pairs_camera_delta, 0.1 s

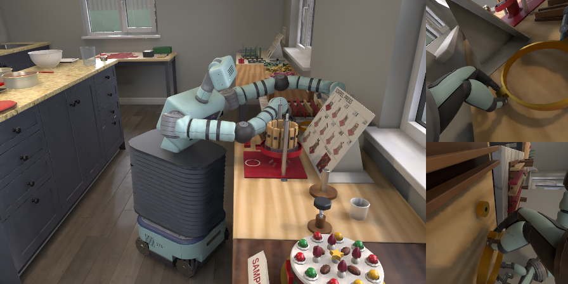R 429 -82 1720, 69 69 22, 10 -39 92, 3, tips 13 29 104, 13 52 105, 5 37 58. L 588 -80 1707, -15 91 39, 8 -38 92, 3, tips 13 -28 104, 14 -51 105, 5 -37 57. Base. Camera 629, -2 -92 -39

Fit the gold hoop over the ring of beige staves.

R: position x=-26 y=-13 z=-8 grip=-3 thumb thumb_x=+2 thumb_y=+14 thumb_z=-5 index index_x=+2 index_y=-13 index_z=-5 middle middle_x=+0 middle_y=+0 middle_z=-2 | L: position x=-25 y=-13 z=-8 grip=-3 thumb thumb_x=+1 thumb_y=-15 thumb_z=-5 index index_x=+2 index_y=+15 index_z=-6 middle middle_x=+0 middle_y=+0 middle_z=-2 | base forward=+0 left=+0 turn_left=+0.0
